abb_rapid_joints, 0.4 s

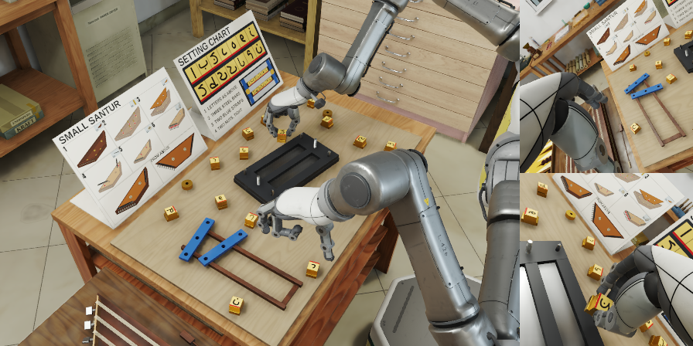R joints 113 29 -121 103 57 -37 100, 668 72 931, -1 -1 -100, 93 36 -1, 20, tips 16 32 134, 26 69 135, 6 69 135, -11 47 60. L joints -19 80 64 127 94 -98 25, 380 557 1154, 0 0 -100, -100 0 0, 104, tips 9 10 133, 26 -112 135, 6 -113 135, -11 -43 72. Torso joints 667. Base. Camera 163 1063 1843, 36 -62 -70, -86 -50 0
T_ROB_R: MoveAbsJ [112.7,29.0,-120.6,102.7,56.6,-37.1,100.3], vmax, fine, tool0;
T_ROB_R: g_MoveTo 20.4;
T_ROB_R: Set_thumb [15.6,32.2,133.8];
T_ROB_R: Set_index [25.7,68.7,135.2];
T_ROB_R: Set_middle [6.4,68.8,135.0];
T_ROB_R: Set_ring [-11.3,46.9,60.1];
T_ROB_L: MoveAbsJ [-19.4,79.9,63.5,126.8,93.6,-97.6,24.7], vmax, fine, tool0;
T_ROB_L: g_MoveTo 103.7;
T_ROB_L: Set_thumb [8.8,10.1,133.0];
T_ROB_L: Set_index [25.8,-112.4,134.9];
T_ROB_L: Set_middle [6.5,-112.6,135.3];
T_ROB_L: Set_ring [-10.8,-43.1,71.9];
Set_torso [667.0];
Set_base [0.0,0.0,0.0];

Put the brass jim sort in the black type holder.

T_ROB_R: MoveAbsJ [120.2,20.6,-134.8,94.2,69.3,0.9,67.6], vmax, fine, tool0;
T_ROB_R: g_MoveTo 5.7;
T_ROB_R: Set_thumb [16.6,53.2,126.8];
T_ROB_R: Set_index [24.3,58.7,132.1];
T_ROB_R: Set_middle [6.2,59.3,131.0];
T_ROB_R: Set_ring [-11.3,47.0,60.1];
T_ROB_L: MoveAbsJ [-19.5,79.7,63.6,126.8,93.5,-97.6,24.5], vmax, fine, tool0;
T_ROB_L: Set_thumb [8.8,9.9,133.1];
T_ROB_L: Set_index [25.9,-112.5,134.8];
T_ROB_L: Set_ring [-10.8,-43.1,71.8];
Set_base [-0.1,0.1,0.0];
